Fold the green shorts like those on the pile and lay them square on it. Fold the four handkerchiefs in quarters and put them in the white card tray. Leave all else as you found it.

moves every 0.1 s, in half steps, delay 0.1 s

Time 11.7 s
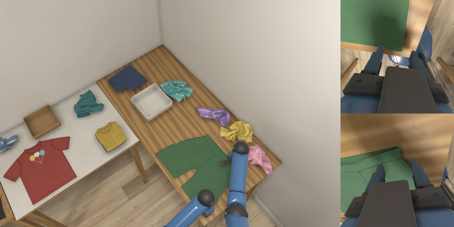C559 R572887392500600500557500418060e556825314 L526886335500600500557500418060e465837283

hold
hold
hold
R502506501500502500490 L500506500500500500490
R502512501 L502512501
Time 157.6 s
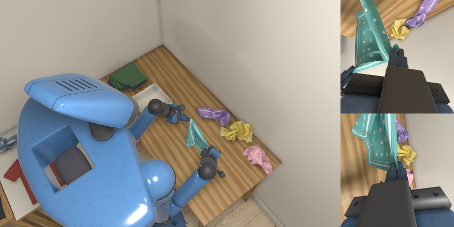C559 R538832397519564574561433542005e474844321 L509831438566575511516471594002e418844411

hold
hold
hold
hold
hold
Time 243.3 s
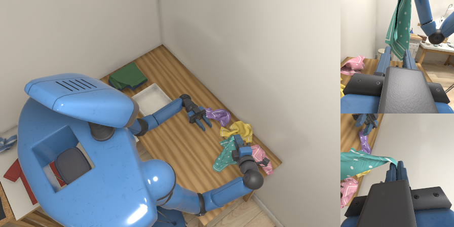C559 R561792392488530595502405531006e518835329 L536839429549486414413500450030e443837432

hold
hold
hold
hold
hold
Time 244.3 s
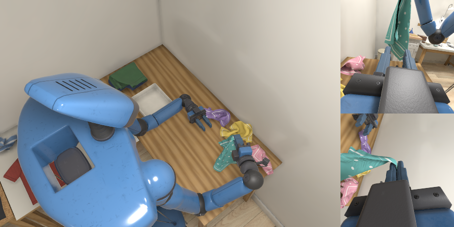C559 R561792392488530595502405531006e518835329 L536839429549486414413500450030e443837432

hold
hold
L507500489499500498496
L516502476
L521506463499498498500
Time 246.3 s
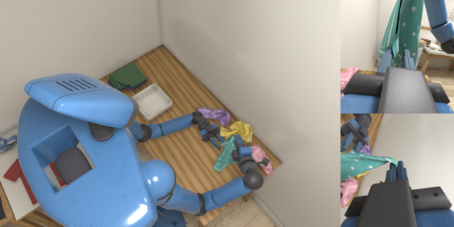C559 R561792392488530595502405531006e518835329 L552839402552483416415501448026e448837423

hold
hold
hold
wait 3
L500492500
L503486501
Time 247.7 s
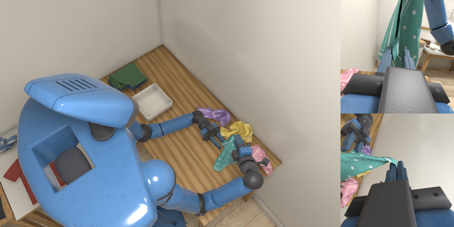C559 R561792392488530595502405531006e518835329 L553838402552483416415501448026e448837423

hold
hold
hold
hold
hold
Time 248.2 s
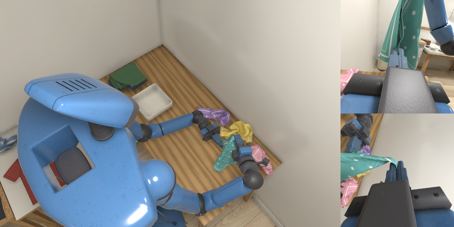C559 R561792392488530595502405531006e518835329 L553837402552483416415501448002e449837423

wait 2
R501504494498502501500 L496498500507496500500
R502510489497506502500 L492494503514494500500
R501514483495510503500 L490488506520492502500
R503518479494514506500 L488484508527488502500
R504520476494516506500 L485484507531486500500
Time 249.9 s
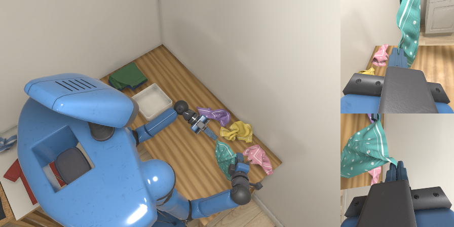C559 R565807375516544588528412539006e503841323 L544828407574539444432541439002e434842417

R508526457493514504500 L493496471532488501500
R507526455492514505500 L494496468532488501500
R507526455493516507500 L495498470529488501500
R505528456494516506500 L495498470529488501500
R505528456494514506500 L493496471532486501500
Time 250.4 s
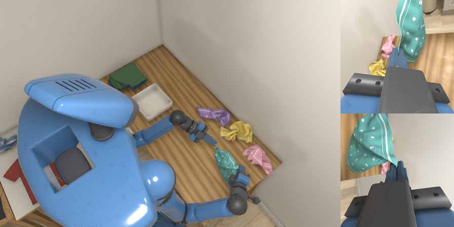C559 R567815363526551582539417539006e497842321 L542827399578553467439557445002e432843412

R506528454493516507500 L492496472532486501500
R506528454493516507500 L493496471530488502500
R506526454493514504500 L493494471530488502500
R505526456493514504500 L493494474529488501500
R505522466494512506500 L495494477524490501500
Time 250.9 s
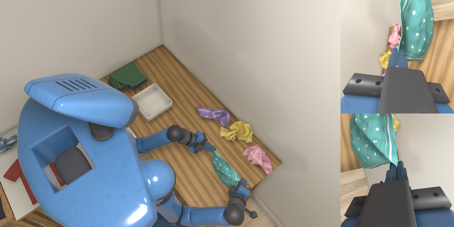C559 R569823350534557575549421538006e492843320 L540826391580560494444571457002e433842407

R504516476496510505500 L496496483517492501500
R501508487 L497498492510496501500
hold
hold
hold
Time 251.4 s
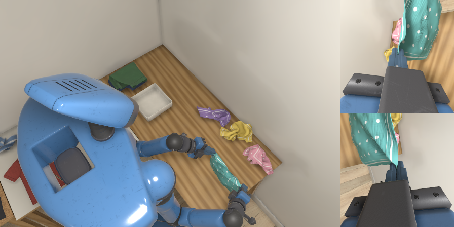C559 R569826345537560571553424537006e490844320 L539825388579561504445575463002e435842403

hold
hold
hold
hold
hold
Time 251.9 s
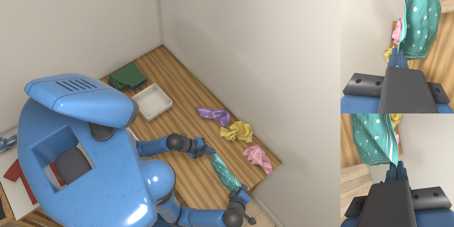C559 R569826346537560571553424537006e490844320 L539825388579561504445575463002e435842403

hold
hold
hold
hold
hold
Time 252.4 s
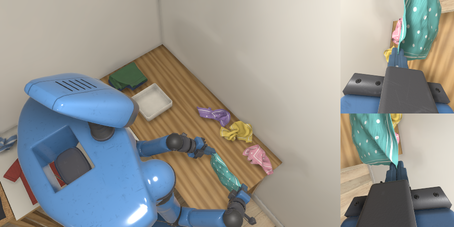C559 R569826346537560571553424537006e490844320 L539825388579561504445575462002e435842403

hold
hold
hold
hold
hold
hold
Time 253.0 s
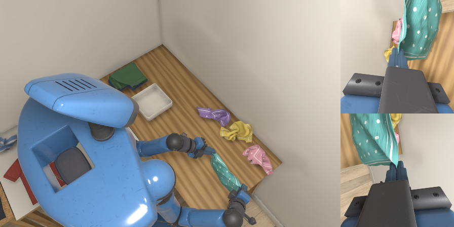C559 R569826346537560571553424537006e490844320 L539825388579561504445575462002e435842403

hold
R496502490502500499500 L492502495498500501500
R491506482 L485506491495502503500
R483510473502500496500 L476512484493504504500
R479514466502500496500 L469514482492504505500
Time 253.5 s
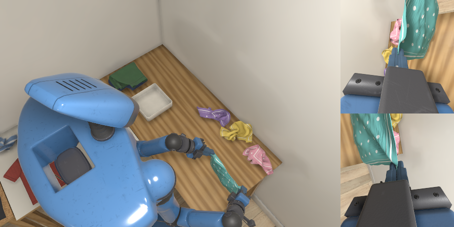C559 R567827342538558572552422536006e487844320 L536827386578562501443572461002e432842404

R478514462502500496500 L467514478492504505500
R480516465502500496500 L468516480493502507500
R489520479 L481520488496502505500
R500524493 L496524500
R506524498498500501500 L502526506
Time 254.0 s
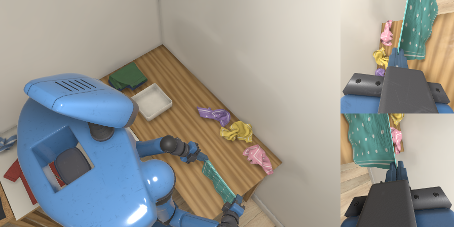C559 R563831335539556573550420534006e482844321 L530831382576565495439568459002e428843405

R508524502497500502500 L505526508
R512524504498502504500 L509524511500498500500
R516524506496502505500 L511524514
R520524509494500506500 L515526516499500503500
R524522511494500506500 L519526519
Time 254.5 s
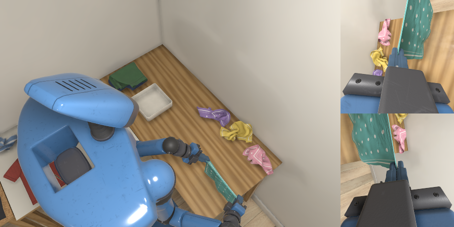C559 R566839337537559572552423536006e480844322 L533838384576565495439567458002e425844406

R524524511496500505500 L520524520
R522524512496502505500 L519524519501498502500
R522524512494502506500 L519524519
R525522513494500506500 L520526520499498503500
R526524514496500505500 L523526521
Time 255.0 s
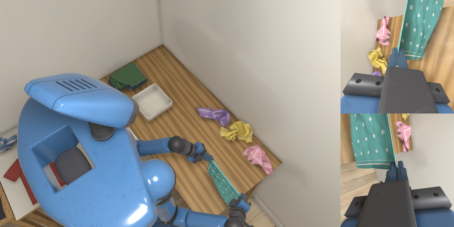C559 R571846341533564569557428539006e483844321 L539845388574567494438566457002e426844407

R527526513496502505500 L523526521499500503500
R527524513494502506500 L523526521
R526524514494502506500 L521526522499498503500
R526524514496500505500 L521526522
R525524513496500505500 L520526520499500503500
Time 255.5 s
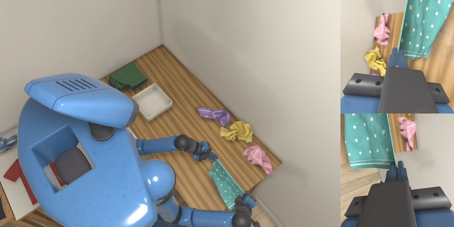C559 R578853345530568567561432542006e488844321 L545852392573568493437564456002e429843407

R525524513495502503500 L522526519
R525526513495502503500 L523526521
R525526513496500505500 L521526522501498502500
R525524513496500505500 L520526520
R521518510 L516522518
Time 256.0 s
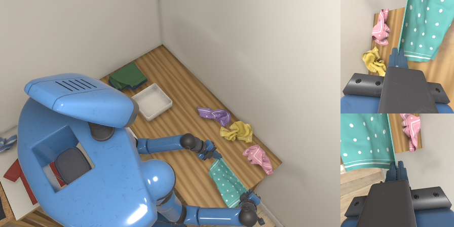C559 R584860350526572565564437544006e493843321 L551860396572569493436563456002e432843408

R516512506497502502500 L511516514
R509506504 L504508510
R504500500 L500502507500500500500
L499500506
hold
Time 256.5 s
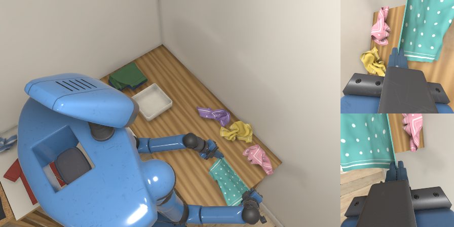C559 R586863351525573563565438545006e495843321 L554863398572569492436562456002e434842408

hold
hold
hold
hold
hold
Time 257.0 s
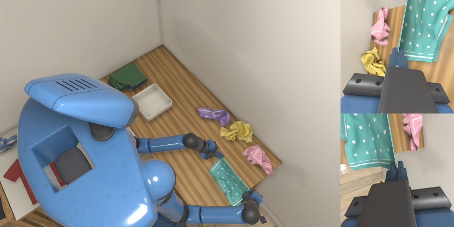C559 R586863351525573563565438545006e495843321 L554863398572569492436562456002e434842408

hold
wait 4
R497488495 L493490500
R492476491501500497500 L488480496
R485466488504500495500 L483468492
R480458487504500495500 L481460488
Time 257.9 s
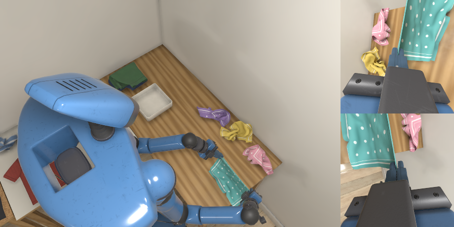C559 R585860350526572564564437544006e494843321 L552860397572569492436562455002e434842408

R478454488503500493500 L480456487502500499500
R478454488503500493500 L479456485503500498500
R477454486506500494500 L476456484
R478454483506500494500 L476456484502498499500
R478456483505500492500 L476458484
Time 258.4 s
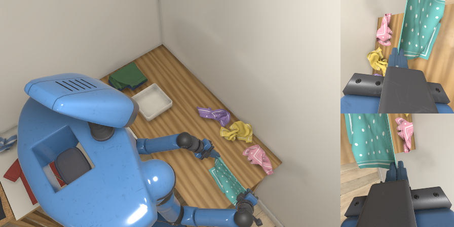C559 R578848347531568567560432541006e490844321 L546848393573568493437564456002e432843407

R476456484505500492500 L476458484502500499500
R476456484505500492500 L476458484502500496500
R477456482505500492500 L476458484
R474460481506500494500 L472462482502500499500
R471466480506500494500 L471466480
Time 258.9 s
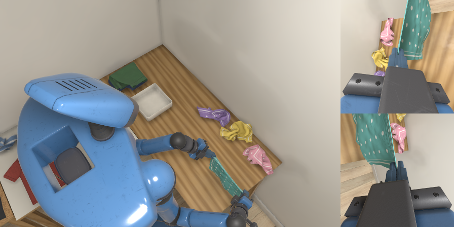C559 R572836342536562570555426538006e487844320 L539836388575566495438566457002e432843406

R466470477505500492500 L466472477502500499500
R465474475505500492500 L464476478
R471480480506498494500 L471482480502502499500
R480486487504498495500 L480488487
R490492492 L490494495
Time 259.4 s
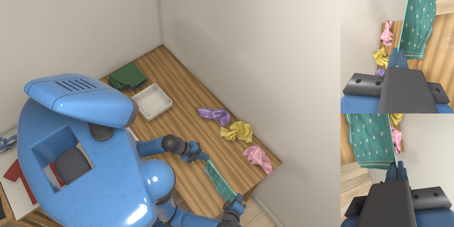C559 R563830336539556573550420535006e483844321 L531829382575566495439567458002e430843404

R499498498
hold
hold
hold
hold
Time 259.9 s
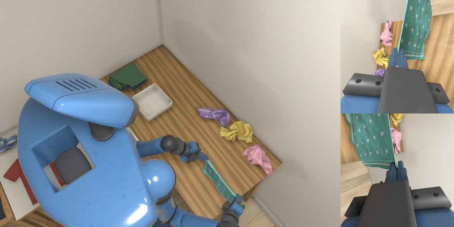C559 R563829336539556573549420535006e482844321 L530829382575566495439567458002e429843404

hold
hold
hold
hold
hold
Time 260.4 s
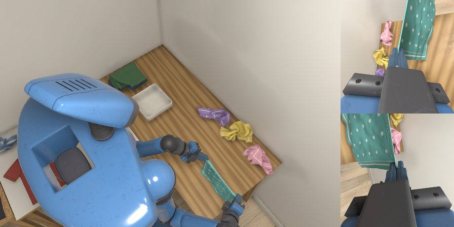C559 R563829336539556573549420535006e482844321 L530829382575566495439567458002e429843404

hold
hold
hold
hold
hold
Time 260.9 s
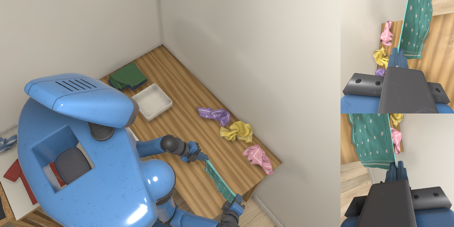C559 R563829336539556573549420535006e482844321 L530829382575566495439567458002e429843404

hold
hold
hold
hold
hold
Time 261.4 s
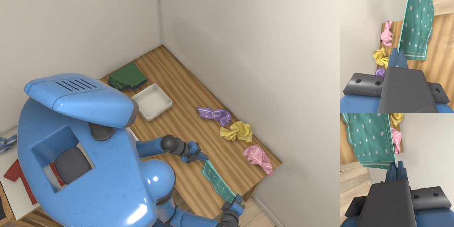C559 R563829336539556573549420535006e482844321 L530829382575566495439567458002e429843404

hold
hold
hold
hold
hold
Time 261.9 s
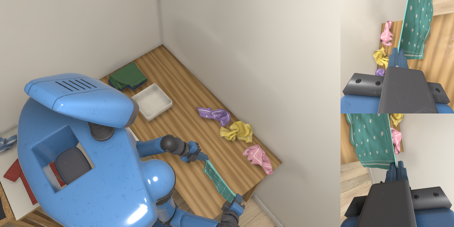C559 R563829336539556573549420535006e482844321 L530829382575566495439567458002e429843404

hold
hold
R499502498 L499502498
R499512498 L499512498
R500522500 L498522501
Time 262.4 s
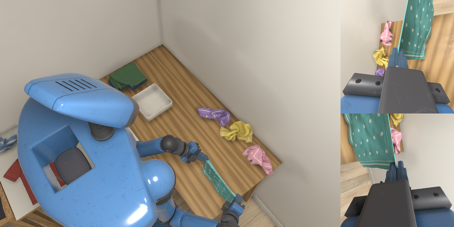C559 R563830335539556573549420535006e482844321 L530830381575566495439567458002e429843404

R500528500499502503500 L498528501
R500528500 L499528503
R503522501498500501500 L502522503
R508518505 L509518506
R529516520496500505500 L530516521
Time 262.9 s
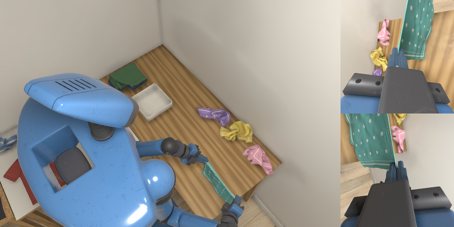C559 R563837336539557573550421535006e479845323 L531837382575566495439567458002e425844406

R553516535494500509500 L551516536498500501500
R565520542491500513500 L561520544
R565522542491500513500 L563522543
R559528541492500510500 L560528542499498503500
R554534537492502510500 L554534539498498504500
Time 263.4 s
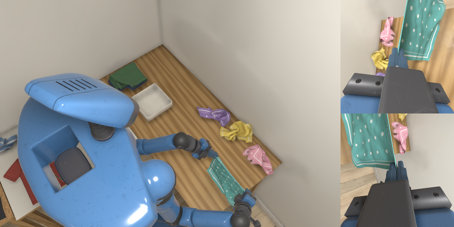C559 R579844347532566568558430541006e492843320 L547844393574567495438565457002e434842407

R549540533494502509500 L549538535498500504500
R545542530495502508500 L546542535
R543544527494500506500 L542544533498500504500
R539542525494500506500 L536542527
R533540522496502505500 L532538525498500501500
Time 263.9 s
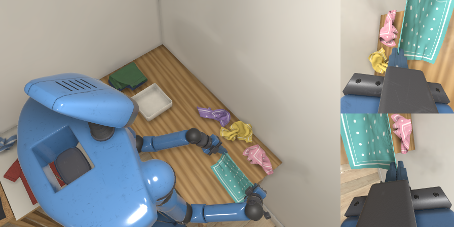C559 R592856356527572565563437544006e501842322 L559855402572569493436562456002e441840409

R528536518498502504500 L527534521
R520528513 L520528516
R514520508498500501500 L514522510
R507510503 L506512506
hold
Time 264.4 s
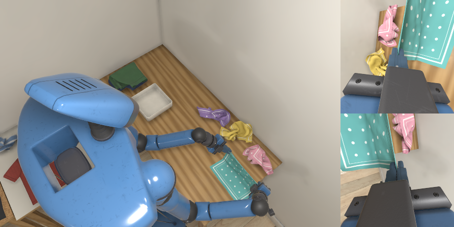C559 R597863359525573563565439545006e505841323 L565863405572569493436562455002e444839410

hold
hold
hold
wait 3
R499506498500502500500 L501506502
R496514498500504500500 L502512503500504500500
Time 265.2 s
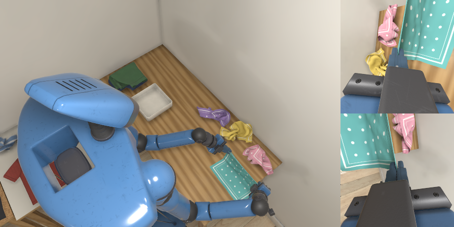C559 R597863359526573563565439545006e505841323 L565863405572569493436562456002e444839410

R492522498500506500500 L503522505500506500500
R489528498500506500500 L504528507500506500500
R488528496499506498500 L500530504500506500500
R487530494 L496528500500506500500
R486528492502502499500 L491528496
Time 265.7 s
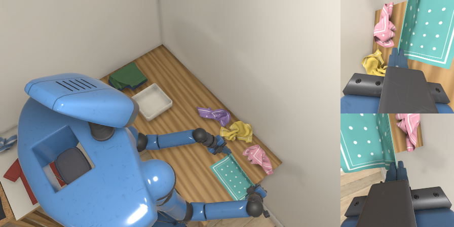C559 R594870359529573562567438542006e499842323 L565870407572569489433562459002e444839411

R485528491 L487528491502500499500
R486528490 L485530491
R485526491501500497500 L485528491502500499500
R483524492 L482524490
R481522488501500497500 L479522490501500497500
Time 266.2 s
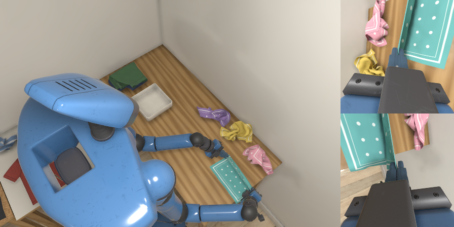C559 R590878356530572562566437541006e493843323 L562878404572568489434563460002e440841410

R480520487502500496500 L479520490502500496500
R480520487502500496500 L478520488502500496500
R480520487502500496500 L480520487502500496500
R480520487 L480522487502500496500
R477520486502500496500 L478520488502500496500
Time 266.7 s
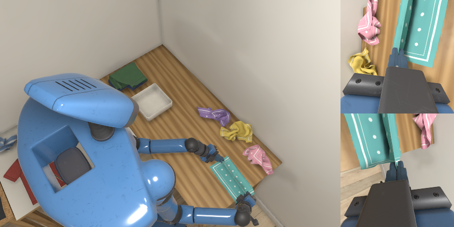C559 R584884353533570564564434539006e486844322 L556884401574566490436566461002e433842409

R477518486 L477518486502500496500
R477518486502502496500 L477516486502500496500
R477516486502500496500 L475516487502500496500
R481512488 L481514488
R487508491502500499500 L487510491502500499500
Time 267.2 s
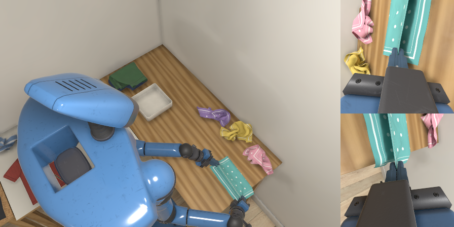C559 R578889349535567565562431538006e479845323 L550889397577564492439569462002e426844409

L493504497
hold
L500500500
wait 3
R500500500500500500534 L500500500500500500538
hold
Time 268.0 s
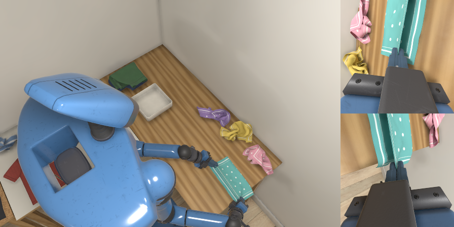C559 R577890348535567566562431537006e478845323 L549890396577563492439570463002e424844409

hold
hold
hold
hold
hold
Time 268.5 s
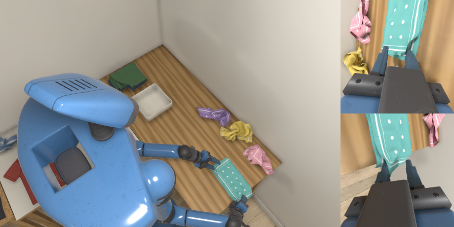C559 R577890348535567566562431537040e478845323 L549890396577563492439570463040e424844409

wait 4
R496500498 L496498498
R490500492 L490498495
R475496480 L471498488
R464494469 L453496482
R464486461 L446488487
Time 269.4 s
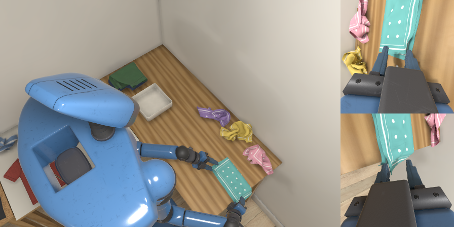C559 R573890345535567565562431537040e476844324 L544889395577564492439570463040e421844409

R471480462 L449482494
R485488476 L470486498
R497498492500500500500
hold
hold
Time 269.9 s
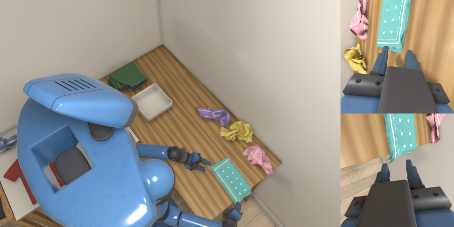C559 R568887339536567566561430537040e472844325 L536886393577563492439570463040e412844410

hold
hold
hold
hold
hold
R504500500500504507510 L496498505499500503500
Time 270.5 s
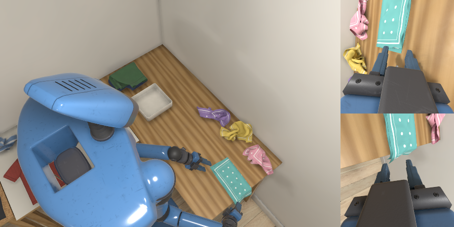C559 R568887339536567566561430537040e472844325 L536887393577563492439570463040e412844410

R506500498500510514500 L491496508500500504500
R508500497500514522500 L488492515500498507500
R509502499499518529500 L486490519499496510500
R511502498499520532500 L485490521499496513500
R511502498499518532500 L485490521499498513500
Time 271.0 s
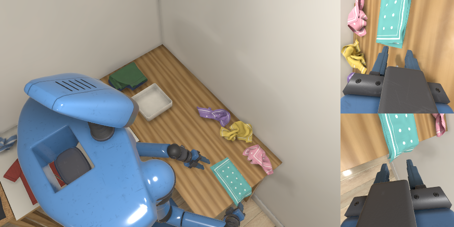C559 R570887338531572562576442530049e475844324 L533885396573568493436566462040e411844410

R511502498500518531500 L487488520500498512500
R511500498500520531500 L484490520500496512500
R511500498499520532500 L484488520498496511500
R511500498499518532500 L484490520499496513500
R511500498498518530500 L485490521500498512500
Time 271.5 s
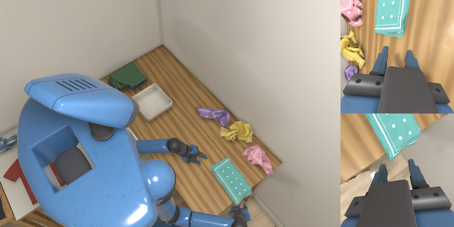C559 R573888338519580557594468514050e484844322 L529882402565576494429558459040e411844410

R511500498499520529500 L485490521500498512500
R508500497500520531500 L484488520500496512500
R509500499499518532500 L482490521499496513500
R511502502499518532500 L482492528498496511500
R510504505500520531500 L480494536499498510500
